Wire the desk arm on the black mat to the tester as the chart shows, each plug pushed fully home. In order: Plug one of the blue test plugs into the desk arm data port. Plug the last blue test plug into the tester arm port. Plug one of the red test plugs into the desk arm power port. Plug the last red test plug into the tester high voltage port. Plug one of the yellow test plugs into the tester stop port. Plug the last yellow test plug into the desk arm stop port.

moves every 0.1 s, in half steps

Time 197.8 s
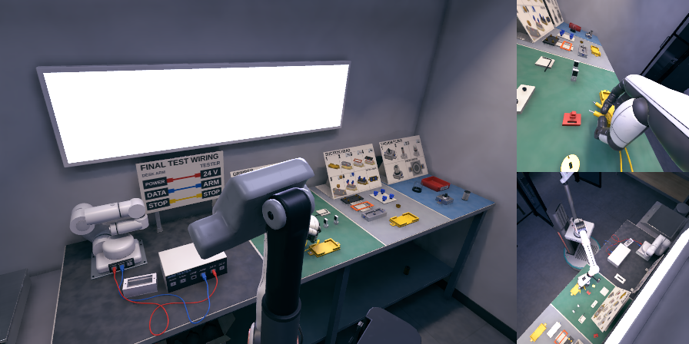C525 R564722533514597522599485503000t524552654i526578657m509563590r486560580l469559573e517609426

R498474497
R499446496501498502500
R498416494503498500500t502509496i501492496m500500499
R501400494504498502500t502508497i501493497
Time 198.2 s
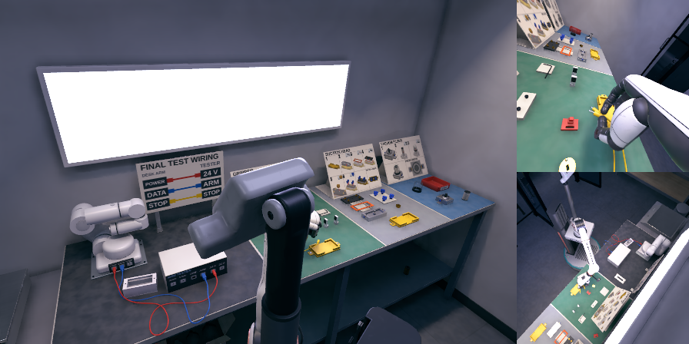C525 R564711532514596523599485504000t524552654i526578657m509564589r486560580l469559572e516605421

R502390496506496501500t502509496i501492496
R505388496506496501500t502510495i502491495
R503384498506494501500i502492496r499501499
R506386498506494501500i502491495
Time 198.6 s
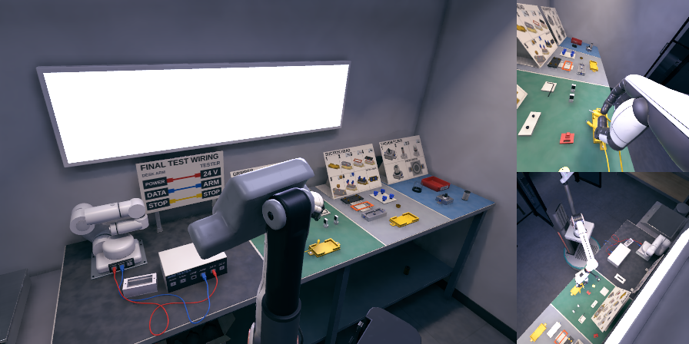C525 R565687532512595528599485507000t524552655i526578657m509564589r486561580l469559572e516598409

R508388501508494501500t502508496i501493496
R510388503510494500500
R508388501509494498500
R510386503509494498500i501493497
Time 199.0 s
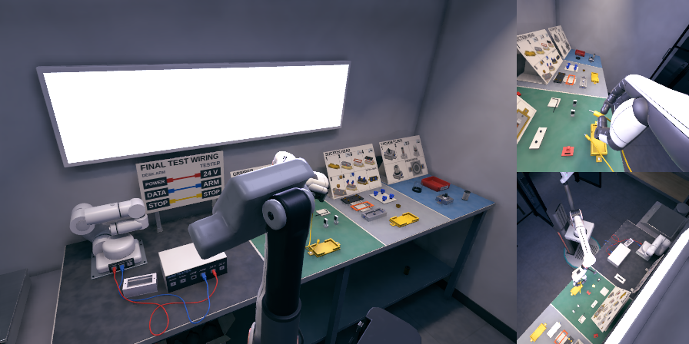C525 R567662534511593534598485511000t524552655i526578657m509564589r485561579l469559572e516594401

R512388503510492500500
R514388505512492499500
R512390503513492498500
R511388504513492498500
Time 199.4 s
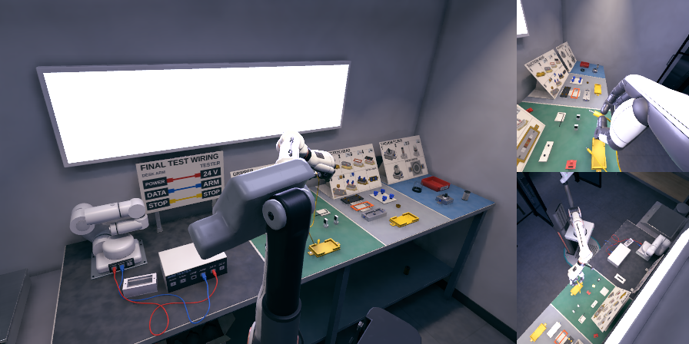C525 R569638536509590542597483515000t524552655i526578657m509564589r485561579l469559572e517592396

R511388504515492496500
R511390504515490496500
R510390503515490496500t502510495i502492495
R510388503516492495500t502508496i501493496
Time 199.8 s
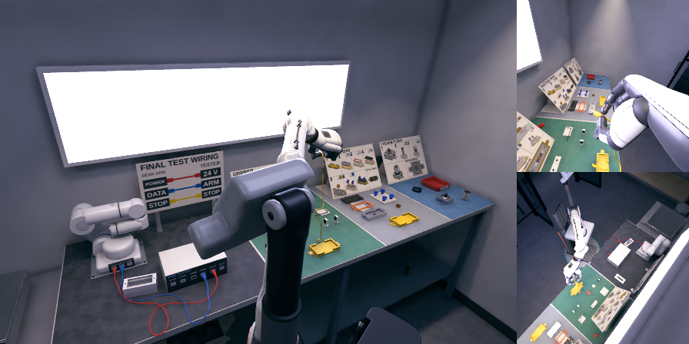C525 R572613538508585552596479520000t524552655i526578657m509564589r485561579l469559572e518591394

R506400501515492494500t502509496
R503414500514492495500t502510495i502491496
R502430499512494496500t502512494i502490495
R500448497510496497500t502508496i501493497
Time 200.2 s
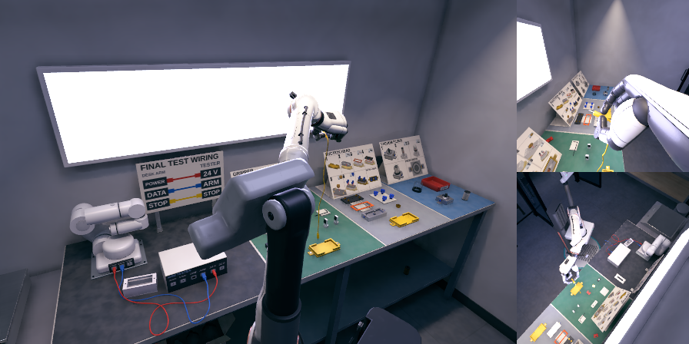C525 R573594539508580560594474523000t524552654i527578657m509564589r485561579l469559572e519591394

R500472497t502509496i501493496
R500488497t502508496i501494496
R499496498
hold
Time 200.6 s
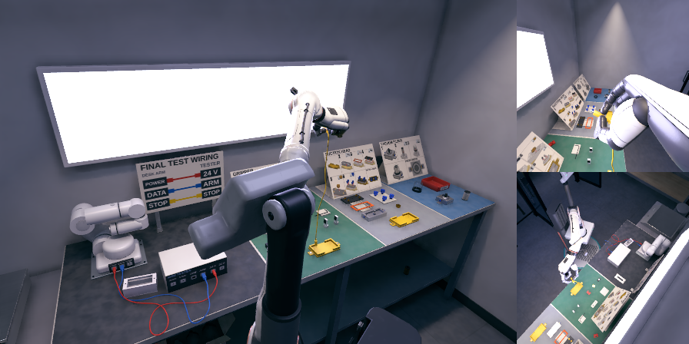C525 R573590539507578562593473523000t525552654i526578657m509564589r485561579l469559572e519591394

hold
hold
hold
hold
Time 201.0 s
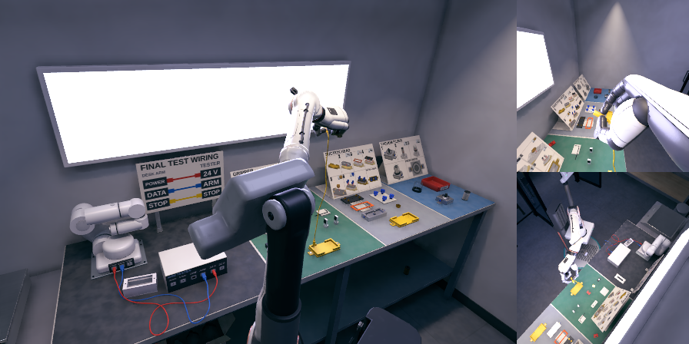C525 R573590539508578562593473523000t525552654i526578657m509564589r485561579l469559572e519591394

hold
hold
hold
hold
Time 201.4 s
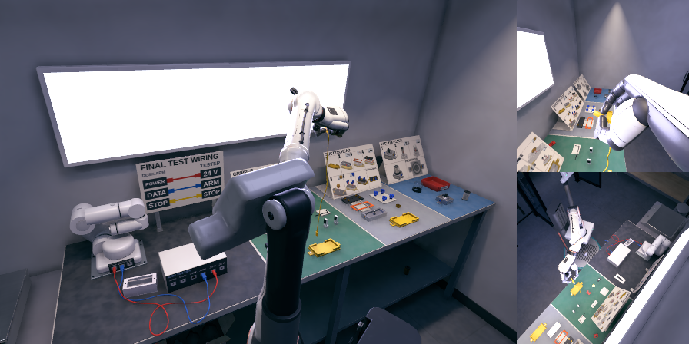C525 R573590539508578562593473523000t525552654i526578657m509564589r485561579l469559572e519591394

hold
hold
hold
hold
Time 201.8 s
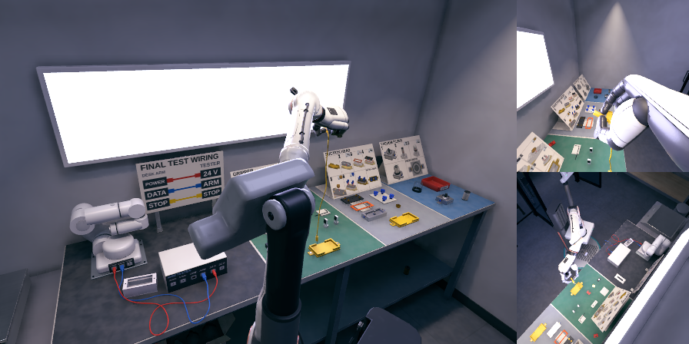C525 R573590539508578562593473523000t525552654i526578657m509564589r485561579l469559572e519591394

hold
hold
hold
hold
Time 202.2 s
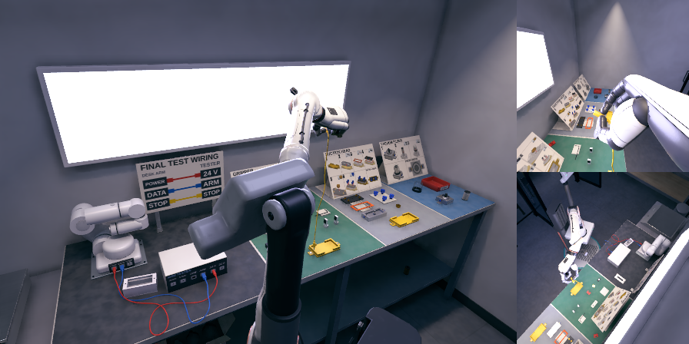C525 R573590539508578562593473523000t525552654i526578657m509564589r485561579l469559572e519591394

hold
hold
hold
hold
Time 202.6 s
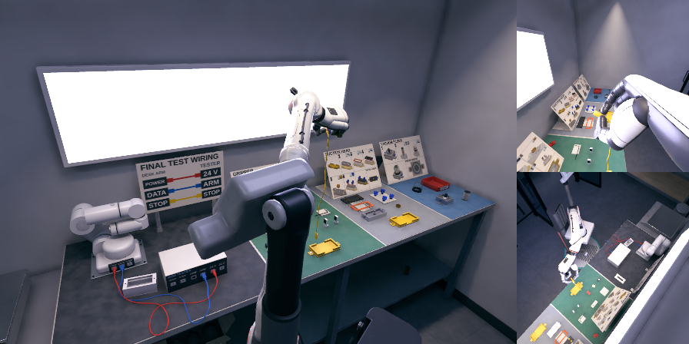C525 R573590539508578562593473523000t525552654i526578657m509564589r485561579l469559572e519591394

hold
hold
hold
hold
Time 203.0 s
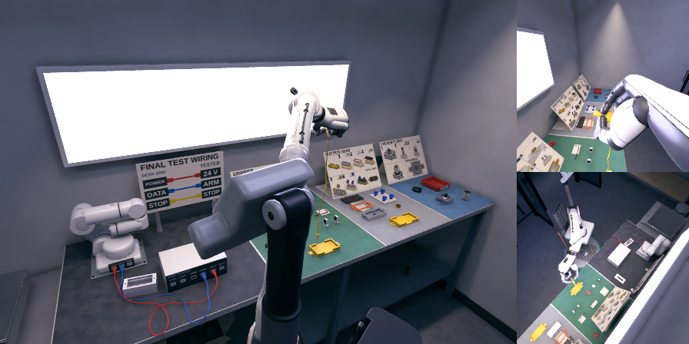C525 R573590539508578562593473523000t525552654i526578657m509564589r485561579l469559572e519591394

hold
hold
hold
hold
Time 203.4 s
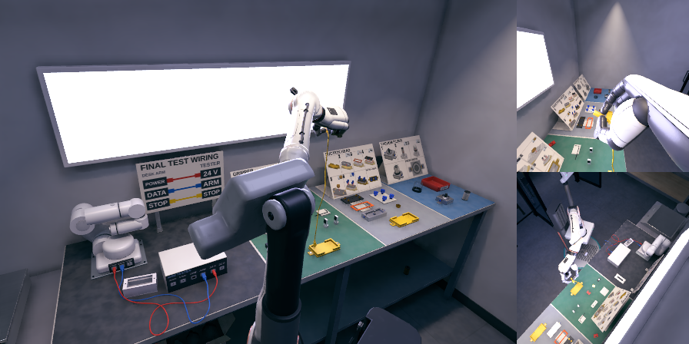C525 R573590539508578562593473523000t525552654i526578657m509564589r485561579l469559572e519591394

hold
hold
hold
hold
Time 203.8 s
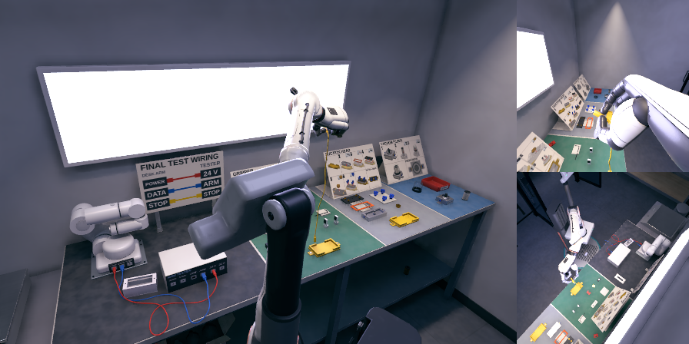C525 R573590539508578562593473523000t525552654i526578657m509564589r485561579l469559572e519591394

R479484486
R457472470498500504500
R434474455496498505500t501509495i501493497
R423488450492498506500
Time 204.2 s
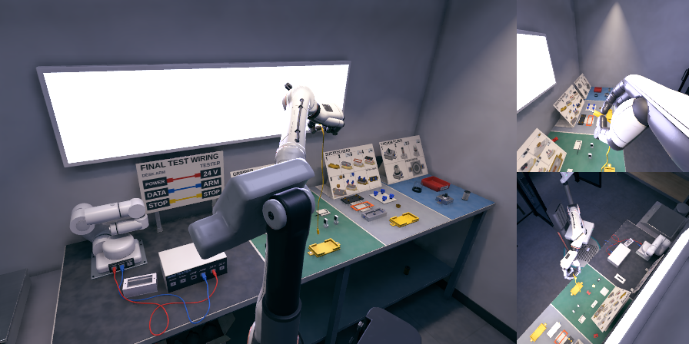C525 R567586535506578562594474523000t525552654i526578657m509564589r485561579l469559572e516590389

R417498449490498507500t502511494i502491496
R415504449490496507500t502512494i502490495
R416508448490496507500t502514493i502488494
R416512448490496507500t502515492i502486493
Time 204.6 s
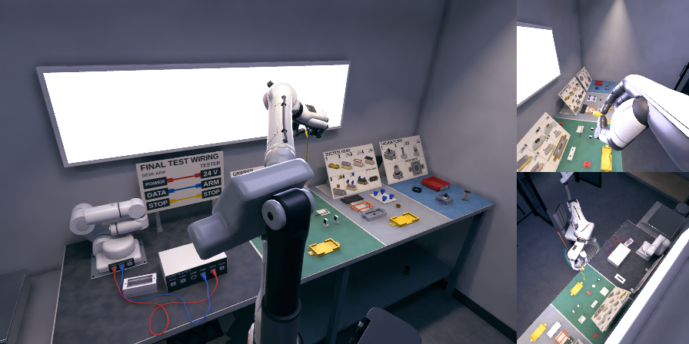C525 R547586522502582557594480526000t524553654i526578657m509564589r485561579l469559572e513587379

R416514448490496507500t503517490i503485491
R416514448488496507500t503517491
R417514449488496507500
R417516449489494508500
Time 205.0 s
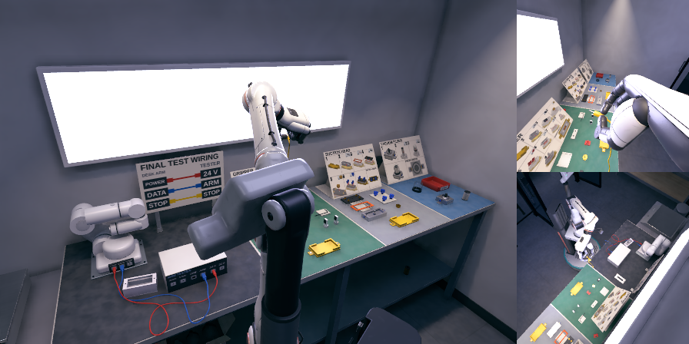C525 R528590511497585552594485529000t524553654i526578657m509564589r485561579l469559572e512587371

R417520449489494508500
R419526451489496508500
R428536457489496506500
R441546464491496504500
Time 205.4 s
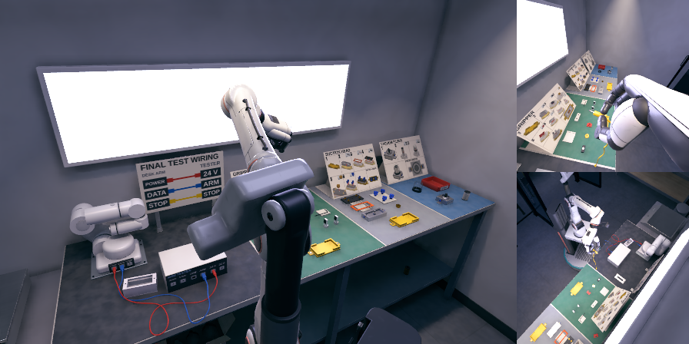C525 R511595500492588547594491532000t524553654i526578657m509564589r485561579l469559572e514587364

R461554474491496504500
R476560478489496506500
R468572467486496505500
R451582451487496502500
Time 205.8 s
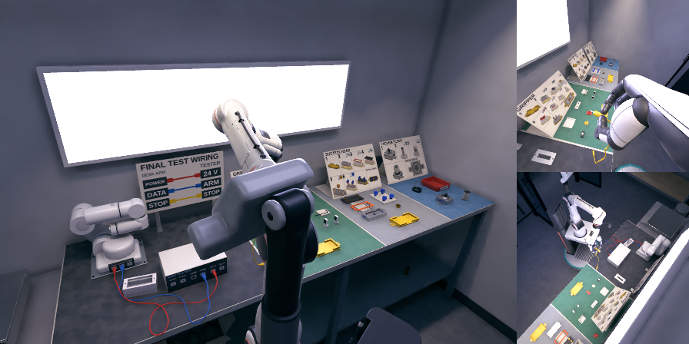C525 R503609493489591540594496535000t524553654i526578657m509564589r485561579l469559572e516587359

R441582444488496501500
R434578442488496501500
R431576441488496501500
R431576441490496503500
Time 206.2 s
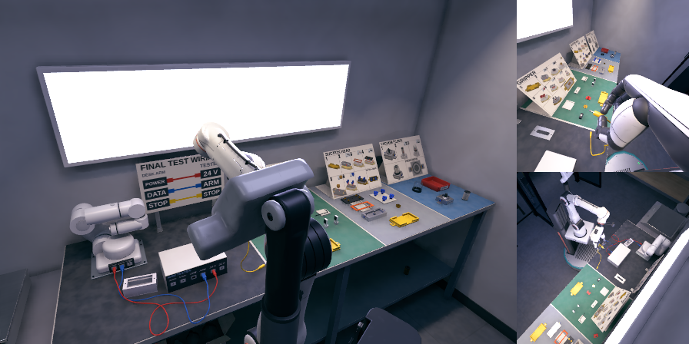C525 R491625482488593535593498537000t524553654i526578657m509564589r485561579l469559572e520588354

R433578443491496502500
R433578443490496500500
R432580446
R433584447493496500500
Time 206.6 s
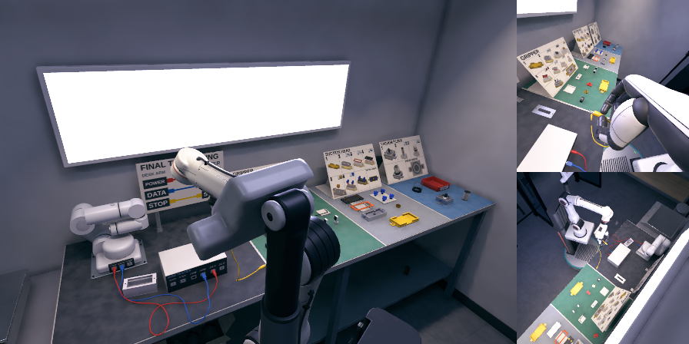C525 R474644467488595530592499539000t524553654i526578657m509564589r485561579l469559572e524588355

R435586449493494500500
R437586449493494500500
R440590453493494500500
R442594456
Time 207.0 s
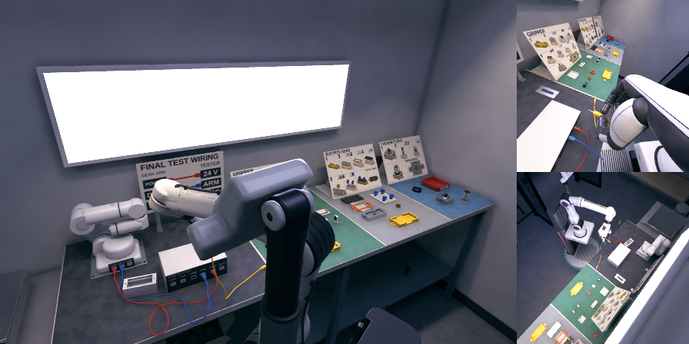C525 R460664456489596526591499542000t524553654i526578657m509564589r485561579l469559572e522587360

R446596458496496501500
R450598460494494499500
R454604465
R457606470497496500500
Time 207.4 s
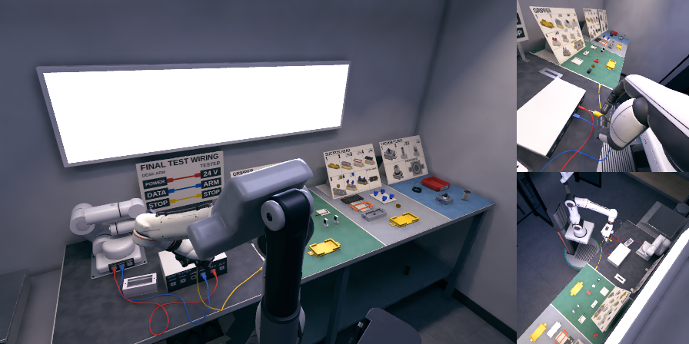C525 R449686447490596524590499545000t524553654i526578657m509564589r485561579l469559572e513587367

R465610474497494500500
R474610479
R483604488497496502500
R492592496498496501500
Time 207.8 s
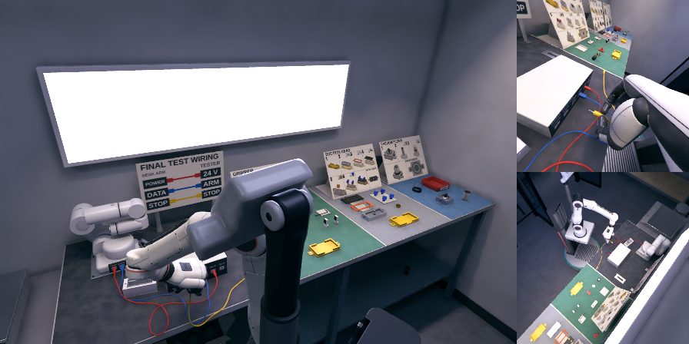C525 R443710442490597523588498547000t524553654i526578657m509564589r485561579l469559572e498588373

R496572501
R497552502
R500530503
R501512502
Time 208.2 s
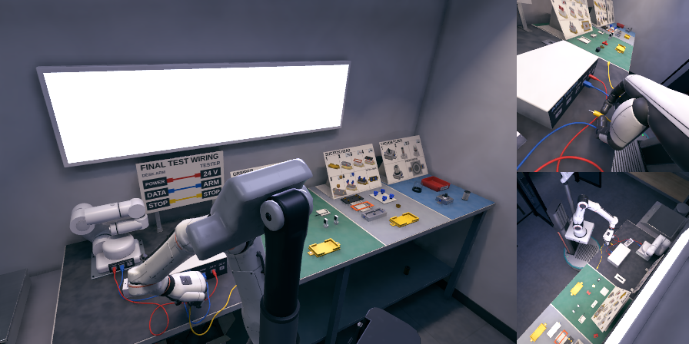C525 R442722442490597523588498548000t524553654i526578657m509564589r485561579l469559572e490590377

R501502502498498501500
Rt502513493i502489494
R503498500t502509495i501493496m500500499r500501499l500501499
Rt502508496i501494497
